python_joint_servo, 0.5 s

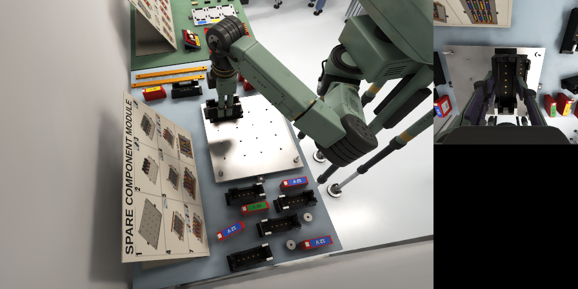R joints -63 110 64 108 62 106 126, 634 30 1008, 1 0 -100, 2 -100 0, 39. Torso joints 576. Base. Camera 734 491 1596, -8 -48 -87, -98 19 -2
arm.servo_j([-1.106, 1.924, 1.115, 1.879, 1.089, 1.857, 2.197])
arm.gripper.move(0.039)
torso.move(0.576)
base.move(0.000, 0.000, 0.000)

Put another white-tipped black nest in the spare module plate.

arm.servo_j([-1.181, 1.850, 1.158, 2.020, 1.131, 1.797, 2.199])
arm.gripper.move(0.031)
